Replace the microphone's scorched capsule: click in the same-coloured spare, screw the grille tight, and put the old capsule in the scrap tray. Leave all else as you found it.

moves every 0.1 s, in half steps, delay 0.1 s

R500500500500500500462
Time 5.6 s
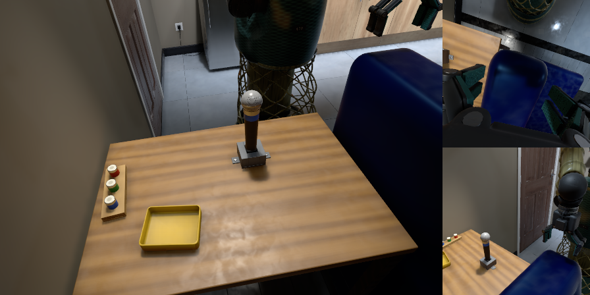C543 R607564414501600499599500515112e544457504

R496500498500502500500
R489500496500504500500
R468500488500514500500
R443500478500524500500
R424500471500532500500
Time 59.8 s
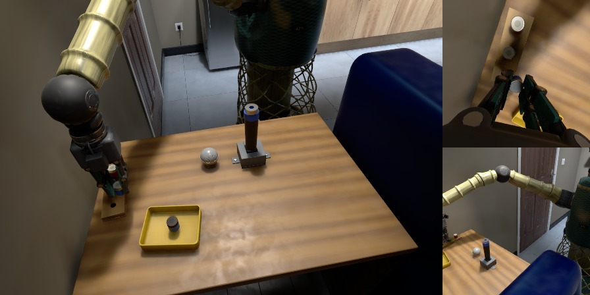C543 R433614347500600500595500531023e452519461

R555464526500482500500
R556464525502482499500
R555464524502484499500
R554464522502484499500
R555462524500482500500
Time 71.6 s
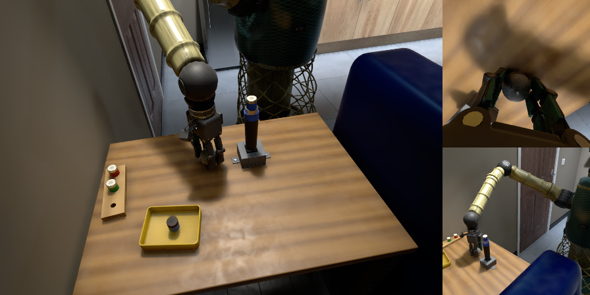C543 R482629378500600500438500578050e438516475

R501458502500504500500
R501434502500506500500
R506418500500506500500e500470521
R508412501501506502500e503470521
R511412501501508502500e507468520
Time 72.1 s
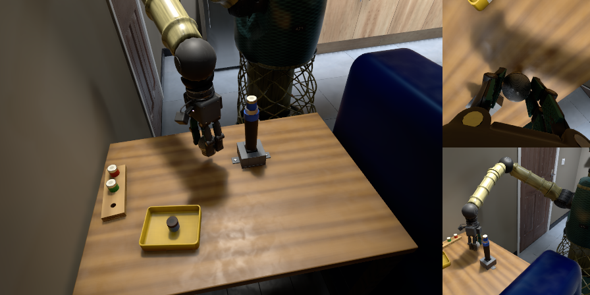C543 R483612378500600500442500581049e437509480

R514414501500508500500e510466518
R520414501500506500500e512466516
R524418503501506502500e515466514
R530422503501508502500
R535424504500508500500
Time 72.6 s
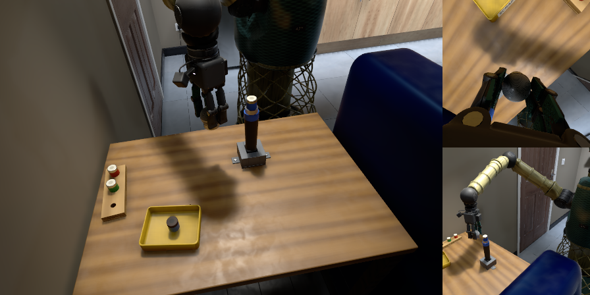C543 R489589378500600500448500585049e441500484

R542432506500506500500
R549438505500506500500
R558452505500506500500
R565466507500506500500e534478494
R568480507500506500500e533482489
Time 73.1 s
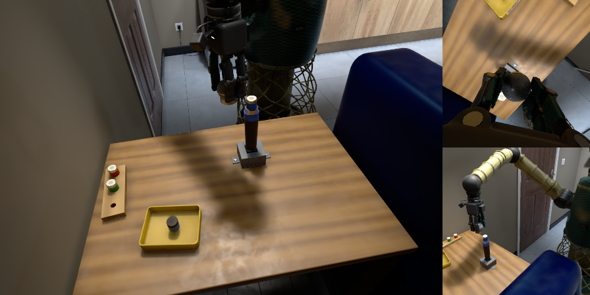C543 R503575380500600500453500588049e450491485

R565490507500506500500e532484488
R546496505e525490492
R525500505
R510500502
hold
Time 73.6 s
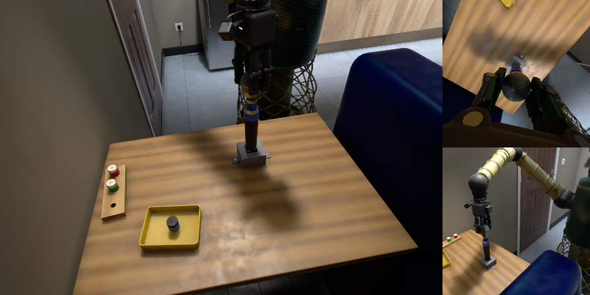C543 R513574381500600500455500589049e455489483

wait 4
R500500500
hold
R500500500
hold
hold
R501512502
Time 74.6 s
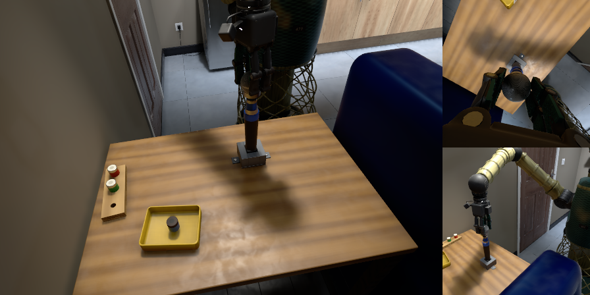C543 R513574381500600500455500589049e455489483

R503524503
R501532502500494500500
R500532500500484500500
R500528500500474500500
R501522502500466500500
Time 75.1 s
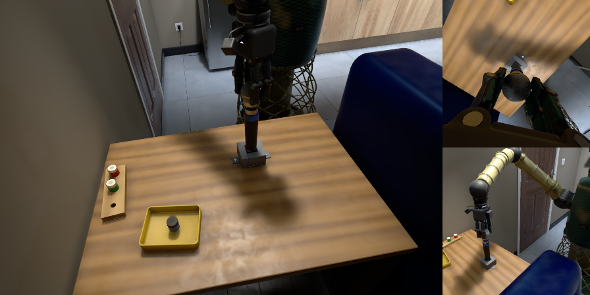C543 R513582381500600500446500584049e454492481

R501516502500464500500
R501510502500464500500
R502504499500464500500
R502502499500466500500e483520493
R502500499500468500500
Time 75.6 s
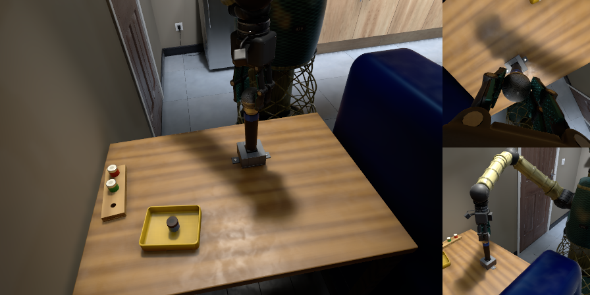C543 R513584381500600500421500561049e450497479

R503500500499468498500
R503500500499468498500
R503498503499468498500
R500498503500468500500
R498500501500468500500
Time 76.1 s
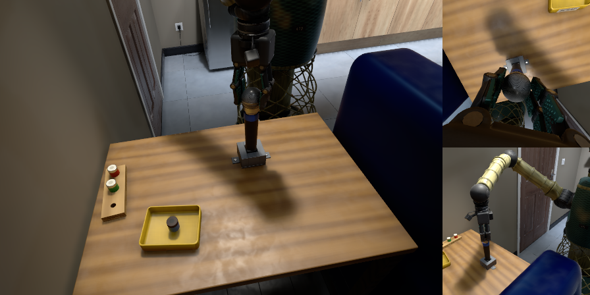C543 R513585381500600500406500535049e447500478

R500500500500468500500
R499498498500468500500
R499498498500468500500
R500500497500470500500
R500500497500480500500
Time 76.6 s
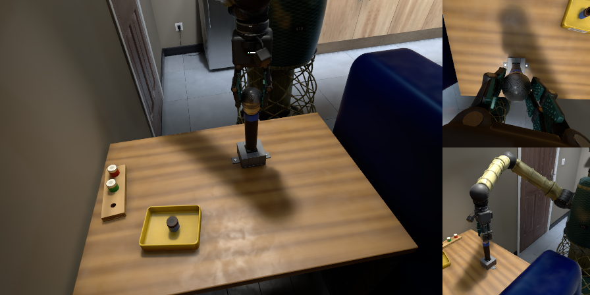C543 R513585381500600500400500506049e445503478

hold
hold
R500506500
R501512502498508501500e499504498
R501510502498542501500e507492499
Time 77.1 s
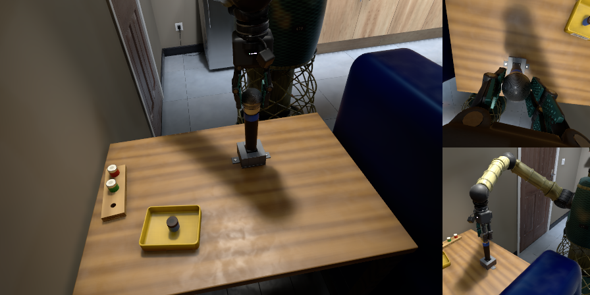C543 R513586381500600500400500505050e445504477

R502504499498580501500e520476504
R502504499500602500500
R502504499500610500500
R503504500501614502500
R503504500501614502500e542456508
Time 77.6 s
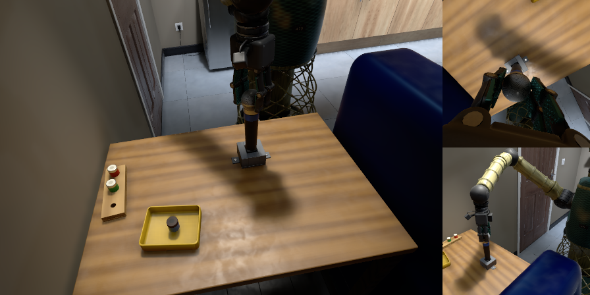C543 R513586381501600500440500580049e453494479

R503504500501614502500
R503504500501614502500
R503504500501614502500e558454508
R503504500501614502500
R503506500501614502500e566456506
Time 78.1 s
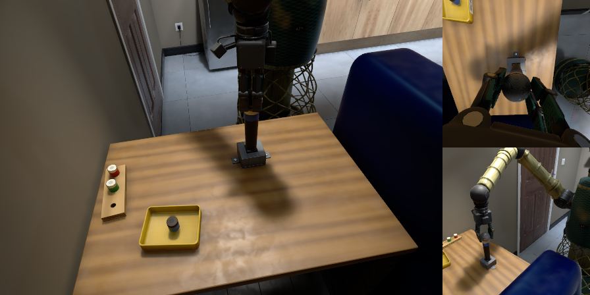C543 R513586381501600499539500592049e466482482

R503506500501614502500
R504506502501614502500
R504506502501614502500e583464504
R504506502503614500500
R504506502503614500500
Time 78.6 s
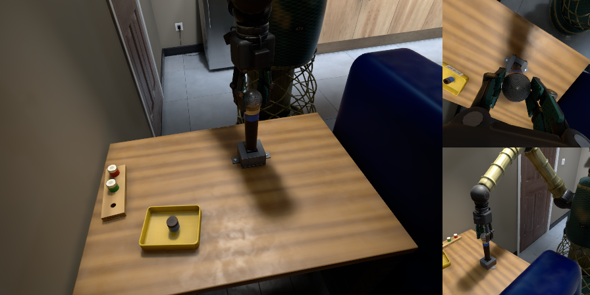C543 R513586381500600499599500513049e486472484

R504506502503614500500
R504506502503614500500e594482498
R504506502501614502500
R504506502501616502500e595492496
R504506502501616502500
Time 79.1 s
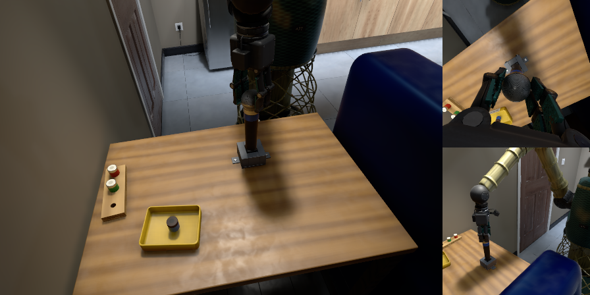C543 R513586381500600499561499420049e510467484

R504506502501614502500
R506506500501614502500
R506506500501614502500
R506506500501614502500
R506506500501606502500e586522489
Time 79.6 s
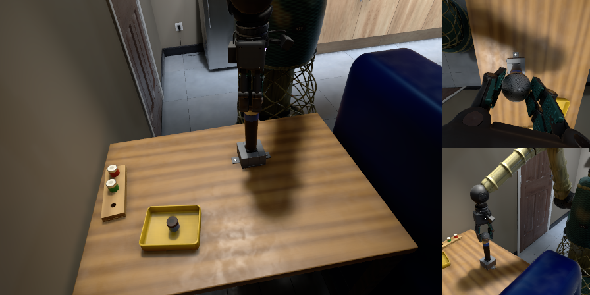C543 R513586381501600499462499408049e536468483

R506506500503568500500
R506504500503526500500
hold
hold
R502500499500500500500
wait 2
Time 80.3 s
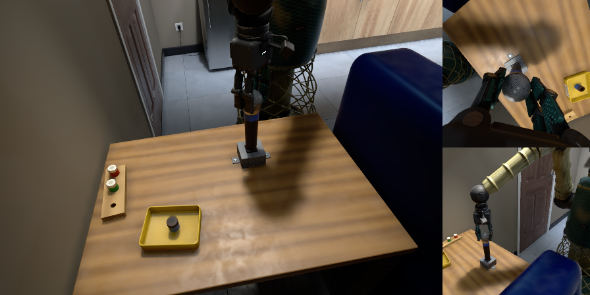C543 R513586381500600499436499423049e543470482

hold
R500500500
hold
hold
hold
R500500500500500500510
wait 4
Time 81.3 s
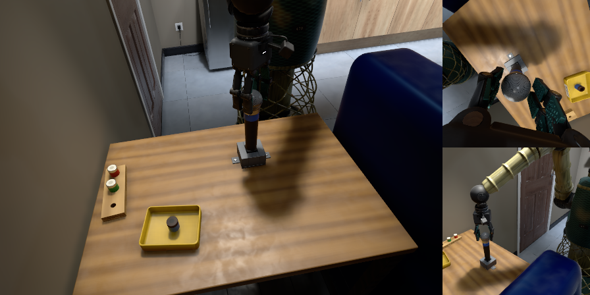C543 R513586381500600499436499423059e542470482

R503500500502484499500
R504504502502456499500
R503504500500428500500
R500502500500404500500
R500498500500392500500
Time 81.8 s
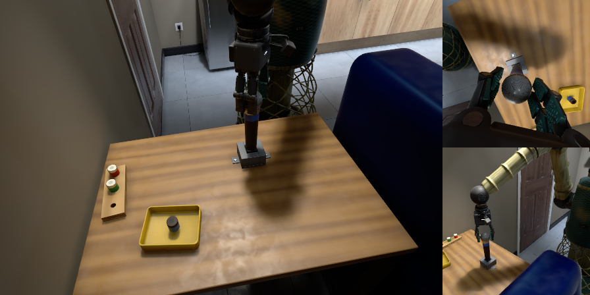C543 R513587381500600500471500404059e532468483

R500498500502388499500
R501500502502388499500e399496503
R500500500500388497500
R498498501500390497500
R500498500499390498500
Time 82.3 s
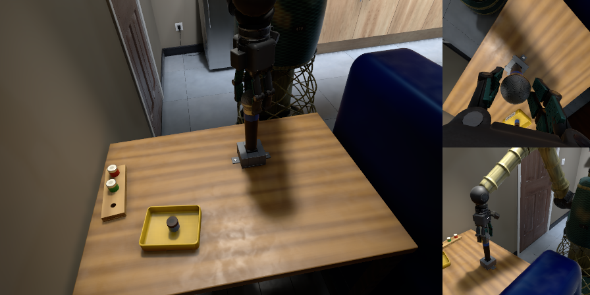C543 R513587381500600500568500427059e506467484

R503500500500388500500
R500500500500388500500e407524497
R500500500502388499500
R498500501502390499500
R500500500499390498500
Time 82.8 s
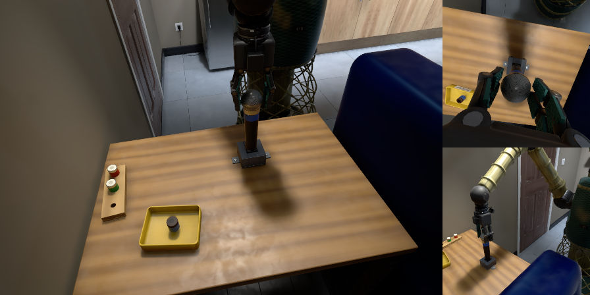C543 R513587381500600500598500522059e482474483

R503500500499388498500
R500498500502388499500e421544489
R500500500502388499500
R500500500500388500500
R501500502500390500500e440548492
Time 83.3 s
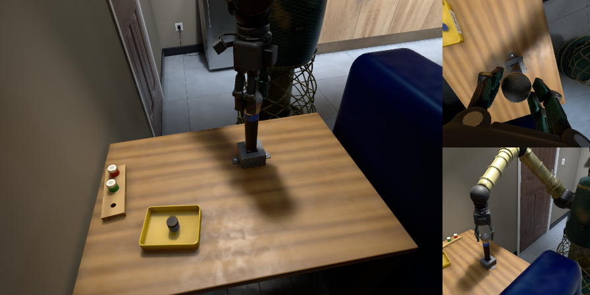C543 R513587381500600500531500595059e463485481

R501498502500390500500
R498500501502388499500
R500500500502408499500
R501500502500442500483
R503498500499472498500
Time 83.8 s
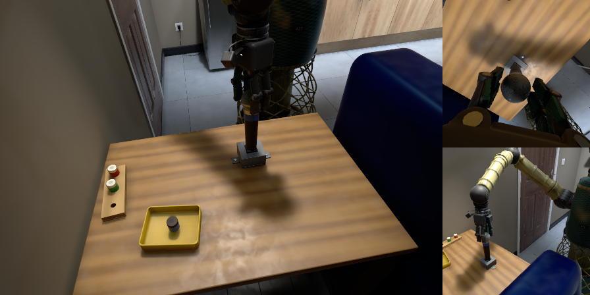C543 R513587381500600500439500579059e452495479

R501498502500490500500
R500500500500522500500
R500500500500564500500e518480505
R500500500500594500500
R500500500500608500490
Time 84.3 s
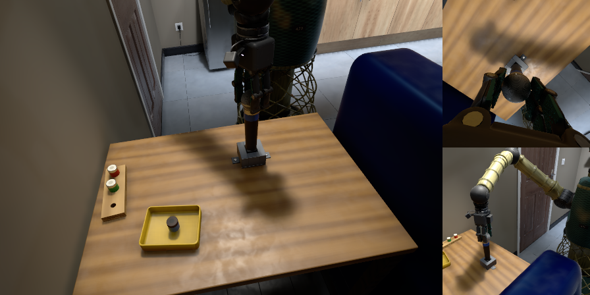C543 R513586381500600500461500592049e455491480

R501500502500612503500e553454509
R501500502500612503500
R501500502501612502500
R501502502501612502500
R501502502501612502500e575458506
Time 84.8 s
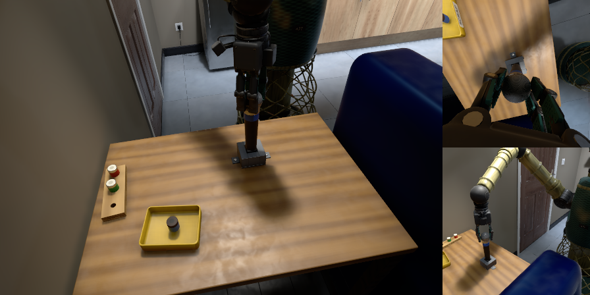C543 R513586381501600500560500580049e471479483

R501502502501612502500
R501502502501612502500
R501502502503612503500e585470503
R501502502503612503500
R501502502501612502500
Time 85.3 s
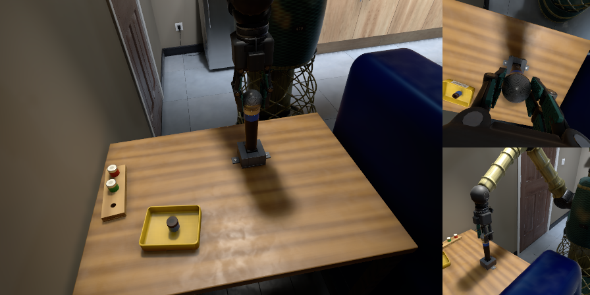C543 R513586381501600499599499489049e492470484

R501502502501612502500
R501502502501612502500
R501502502503612503500e595492496
R501502502503612503500
R501502502503612503500
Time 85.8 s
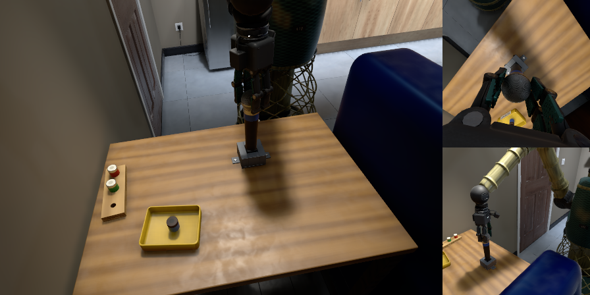C543 R513586381501600499540499408049e517466484

R501502502503612503500
R501502502503612503500
R501502502504610502500
R501502502504582502500
R501502502504538502500
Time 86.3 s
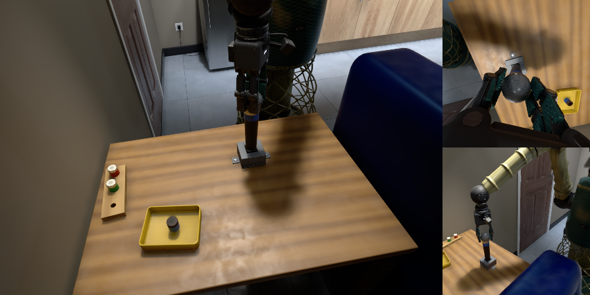C543 R513586381500600499439499421049e541470482

hold
hold
R501502502503498500511
hold
hold
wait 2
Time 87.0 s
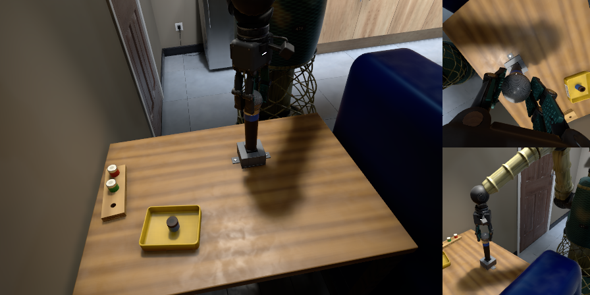C543 R513586381500600499436499423049e543470482

hold
R500500500
R500498500500500500500
R500498500500494500500
R500500500500470500500e467492502
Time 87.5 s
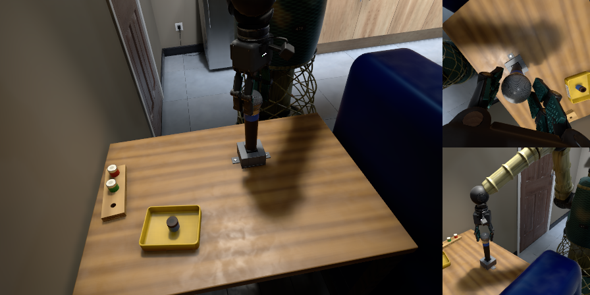C543 R513587381500600500438500422060e542470482

R500500500500442500500
R498500501500416497500
R501498502500398497500
R500498500500390500500
R500500500500388500500
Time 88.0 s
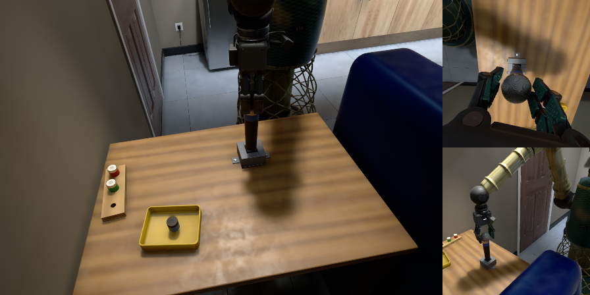C543 R513587381500600500511500401060e523467483

R500500500502388499500e399500503
R500498500500388497500
R500498500500388497500
R501500502500388500500
R501500502500390500500
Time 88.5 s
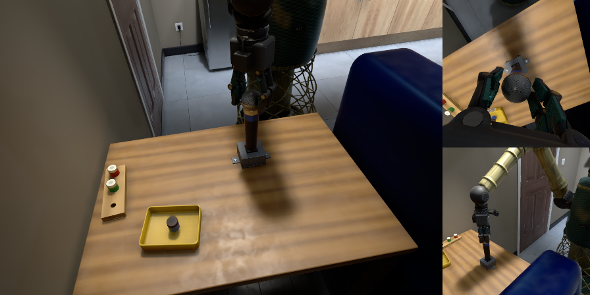C543 R513587381500600500592500460060e498469484

R500500500500390497500e405526495
R499500498500388497500
R500500500500388500500
R501500502500388500500e420540493
R501498502500388500500
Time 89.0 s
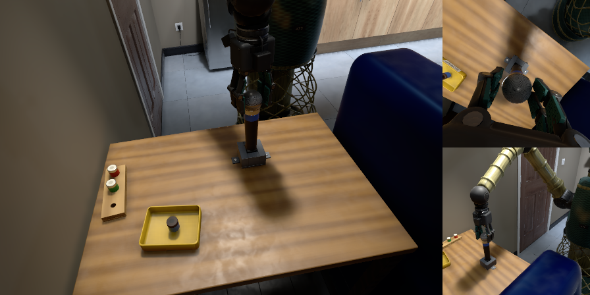C543 R513587381500600500581500559060e475477483

R500500500502390499500
R500500500502390499500
R503500500500388500500e433550490
R501498502499388498500
R498500501502388499500
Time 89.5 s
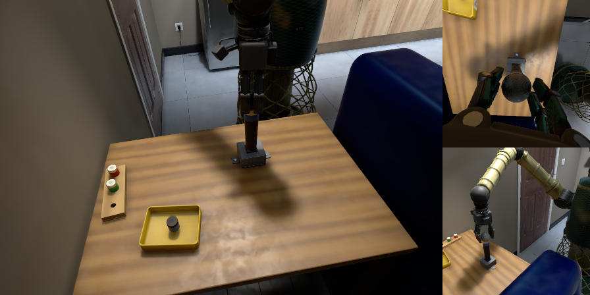C543 R513587381500600500490500599060e457489480

R500500500502396499500
R503500500500426500500
R500498500500458500482
R500498500500482500500
R501500502500502500500
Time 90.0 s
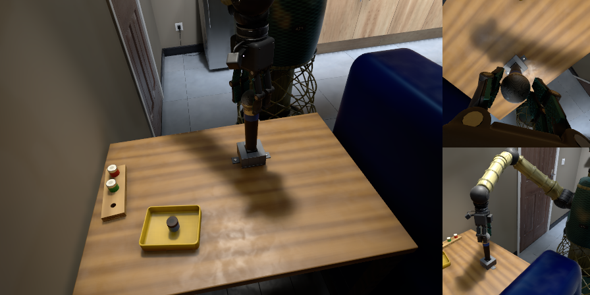C543 R512587381500600500436500577050e451496479

R501502502500544500500e510488502
R501502502500582500500
R501502502500602500500
R501502502500610500500
R503502500500612503500e553456509
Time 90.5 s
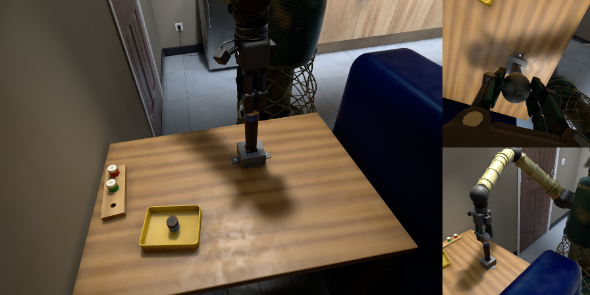C543 R512587381501600500501500600050e459488481

R503502500500612503500
R503502500501612502500
R502502499501612502500
R502502499500612503500
R502502499500612503500e579462505
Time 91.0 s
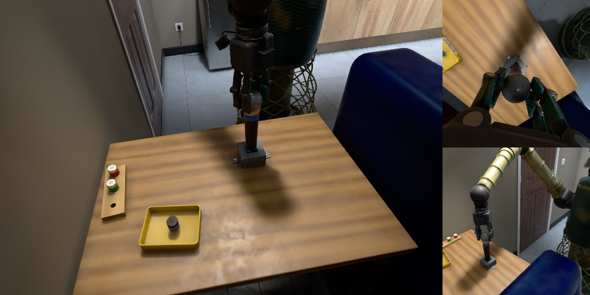C543 R513586381501600500587500549050e477476483

R502502499500612503500
R500502497500612503500
R500502497500612503500
R500502497500612503500e595480502
R500504497500612503500
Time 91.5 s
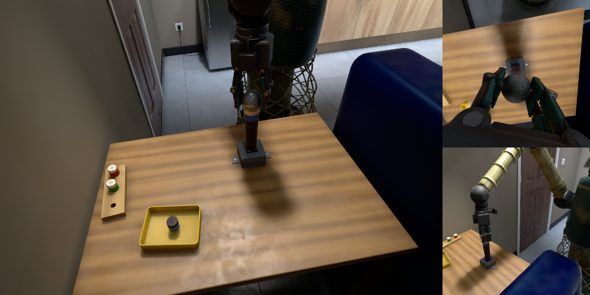C543 R513586381501600500586499450050e499468484

R499504498501612504500
R499504498501612504500
R499504498501612504500e598500494
R497504500503612503500
R497504500503612503500
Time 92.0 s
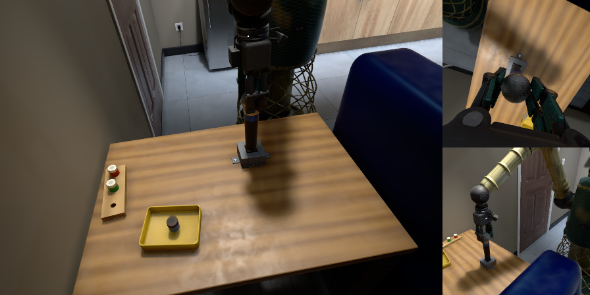C543 R513586381501600499500499400050e523467484

R498504501503612503500
R498502501503602503500
R498502501503562503500
hold
R497502503503502500500
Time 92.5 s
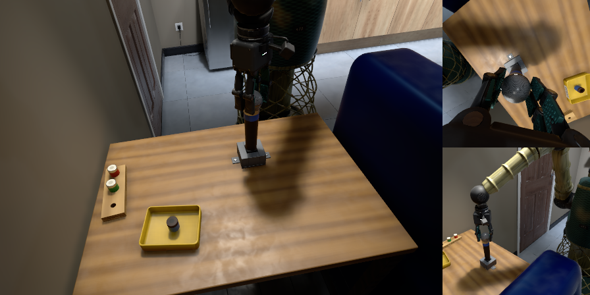C543 R513586381500600499436499423050e541470482

hold
hold
R500500500500500500500
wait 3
R500500500500500500500
hold
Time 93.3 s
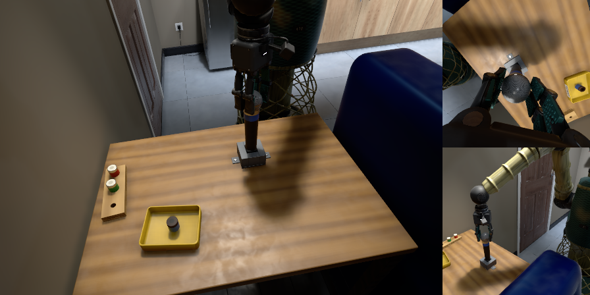C543 R513586381500600499435499424050e542470482

hold
hold
R500500500500498500510
hold
hold
hold
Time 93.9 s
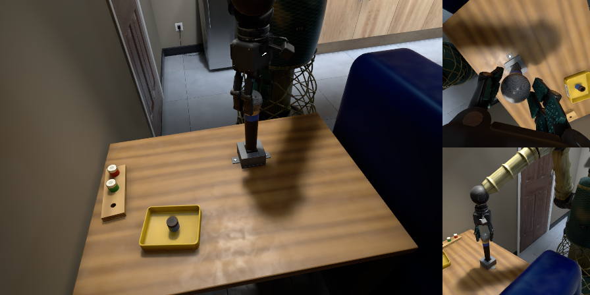C543 R513587380500600499436499424060e542470482

hold
R501500502503480500500
R500502503503452500500
R497502503500424500500
R498500501499402498500
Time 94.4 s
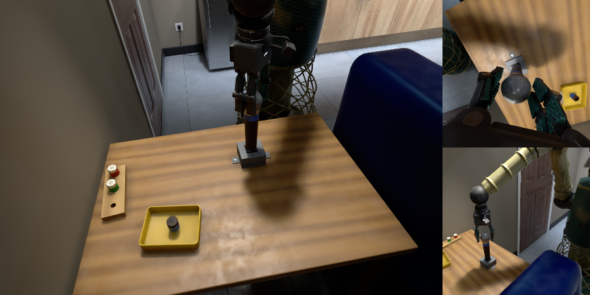C543 R513587381500600500463500407060e535469482

R500498500500390497500
R500500500502388499500e402492503
R500500500500388500500
R501498502499388498500
R503498500500388497500
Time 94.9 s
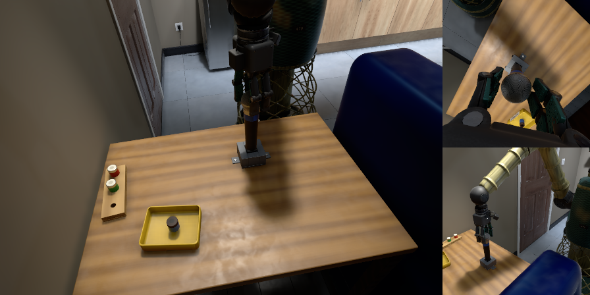C543 R513587381500600500562500421060e510467484

R500500500502390499500e402516498
R500500500500390500500
R500498500500388500500
R501498502500388500500
R500500500502390499500e411536493
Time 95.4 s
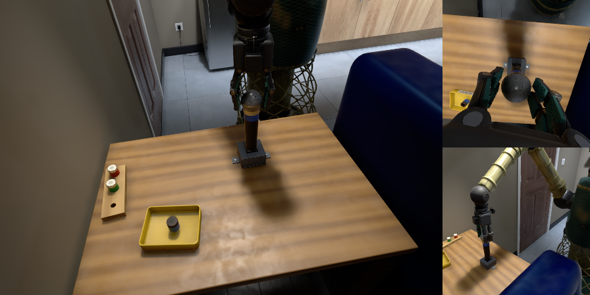C543 R513587381499600500599501513060e486472483

R500502500502388499500
R500500500500388497500
R503498500499390498500
R503498500500390500500e431546491
R500500500500388500500
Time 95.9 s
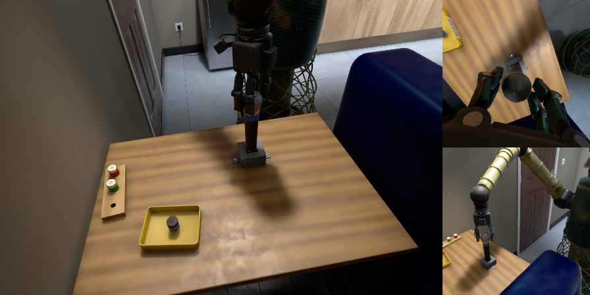C543 R513587381499600500529500596060e465483481

R497502500502388499500
R501500502502388499500
R503498500500390500500
R500498500500412500500e462536493
R498500501500446500482
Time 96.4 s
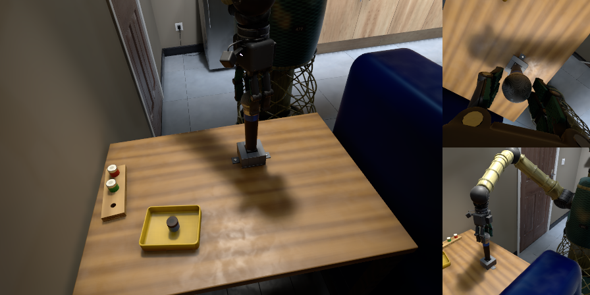C543 R513587381500600500445500584060e452495479

R501500502500474500500
R503500500500490500500
R501500502500512500500
R501500502500536500500
R504500502500566500500
